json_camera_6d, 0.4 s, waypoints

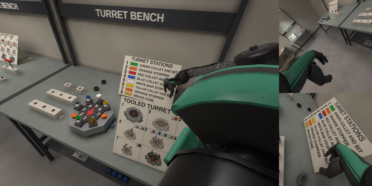R 181 3 866, 1 78 62, -38 -57 73, 25, tips 15 19 124, 15 74 125, 7 44 74, -10 40 66, -22 39 60. L -608 254 48, 0 79 61, 79 38 -49, 43, tips 15 -17 125, 24 -76 125, 6 -76 125, -10 -41 66, -22 -39 59. Base. Head -51 38. Camera 679, 0 -79 -62
{"right": {"position": [0.181, 0.003, 0.866], "rotation": [-0.927, 0.238, -0.291, -0.376, -0.575, 0.727], "gripper": 0.025, "thumb": [0.015, 0.019, 0.124], "index": [0.015, 0.074, 0.125], "middle": [0.007, 0.044, 0.074], "ring": [-0.010, 0.040, 0.066], "little": [-0.022, 0.039, 0.060]}, "left": {"position": [-0.608, 0.254, 0.048], "rotation": [0.619, -0.481, 0.621, 0.786, 0.377, -0.490], "gripper": 0.043, "thumb": [0.015, -0.017, 0.125], "index": [0.024, -0.076, 0.125], "middle": [0.006, -0.076, 0.125], "ring": [-0.010, -0.041, 0.066], "little": [-0.022, -0.039, 0.059]}, "base": [0.000, 0.000, 0.000], "head": [-0.894, 0.664]}

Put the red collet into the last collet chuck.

{"right": {"position": [0.298, 0.073, 0.851], "rotation": [-0.992, 0.082, -0.096, -0.126, -0.614, 0.780], "gripper": 0.025, "thumb": [0.015, 0.019, 0.124], "index": [0.015, 0.074, 0.125], "middle": [0.006, 0.044, 0.074], "ring": [-0.010, 0.040, 0.066], "little": [-0.021, 0.039, 0.060]}, "left": {"position": [-0.608, 0.254, 0.048], "rotation": [0.618, -0.481, 0.621, 0.786, 0.377, -0.490], "gripper": 0.043, "thumb": [0.015, -0.017, 0.125], "index": [0.024, -0.076, 0.125], "middle": [0.006, -0.076, 0.125], "ring": [-0.010, -0.041, 0.066], "little": [-0.021, -0.039, 0.059]}, "base": [0.000, 0.000, 0.000], "head": [-0.894, 0.664]}
